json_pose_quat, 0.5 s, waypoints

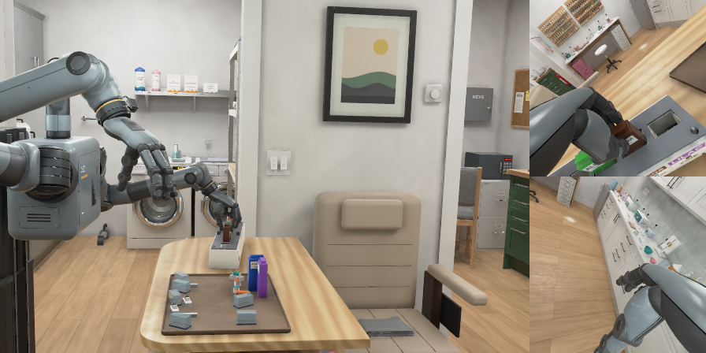R 349 -453 1261, 0 1 -100, 83 -56 0, 96, tips 17 -13 122, 29 106 123, 6 107 125, -18 107 121. L 493 462 984, 4 -3 -100, -100 5 -4, 18, tips 16 -28 123, 25 -62 125, 6 -63 124, -14 -43 56. Base. Camera 520 -1507 1424, 5 99 -13, 100 -5 3
{"right": {"position": [0.349, -0.453, 1.261], "rotation": [0.003, -0.882, -0.472, -0.002], "gripper": 0.096, "thumb": [0.017, -0.013, 0.122], "index": [0.029, 0.106, 0.123], "middle": [0.006, 0.107, 0.125], "ring": [-0.018, 0.107, 0.121]}, "left": {"position": [0.493, 0.462, 0.984], "rotation": [0.003, -0.691, 0.723, -0.023], "gripper": 0.018, "thumb": [0.016, -0.028, 0.123], "index": [0.025, -0.062, 0.125], "middle": [0.006, -0.063, 0.124], "ring": [-0.014, -0.043, 0.056]}, "base": [0.000, 0.000, 0.000]}

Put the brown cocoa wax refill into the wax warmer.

{"right": {"position": [0.349, -0.453, 1.260]}, "left": {"position": [0.492, 0.462, 0.975], "rotation": [0.004, -0.690, 0.723, -0.023], "gripper": 0.004, "thumb": [0.017, -0.035, 0.122], "index": [0.025, -0.058, 0.124], "middle": [0.006, -0.060, 0.123], "ring": [-0.013, -0.043, 0.056]}}
